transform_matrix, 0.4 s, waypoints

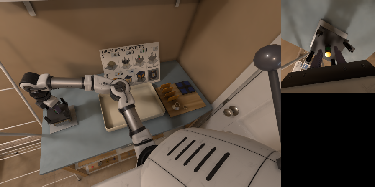R 689 377 118, 0 -1 -100, -71 -71 1, 38. Base. Camera 206 117 789, 54 -27 -80, -34 -93 9
matrix: 0.705 -0.709 -0.003 0.689 -0.709 -0.705 -0.009 0.377 0.004 0.009 -1.000 0.118; gripper: 0.038
base: 0.000 0.000 0.000

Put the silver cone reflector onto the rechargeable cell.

matrix: 0.705 -0.709 -0.003 0.687 -0.709 -0.705 -0.009 0.364 0.004 0.009 -1.000 0.164; gripper: 0.048
